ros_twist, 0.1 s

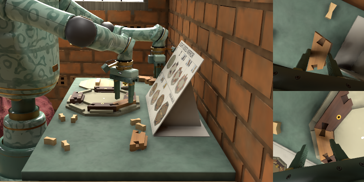R 439 -41 880, 1 0 -100, -84 55 0, 60. L 557 244 889, 1 0 -100, 26 -97 0, 42. Base. Camera 611 -1245 1284, -10 95 -29, 99 11 2

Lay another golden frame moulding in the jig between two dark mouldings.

right_twist: {linear: {x: 0.066, y: -0.185, z: 0.006}, angular: {x: 0.00, y: 0.04, z: 0.39}}
right_gripper: {position: 0.060}
left_twist: {linear: {x: -0.125, y: -0.038, z: 0.025}, angular: {x: 0.00, y: -0.03, z: -0.65}}
left_gripper: {position: 0.031}
cmd_vel: {linear: {x: 0.000, y: 0.000}, angular: {z: 0.00}}
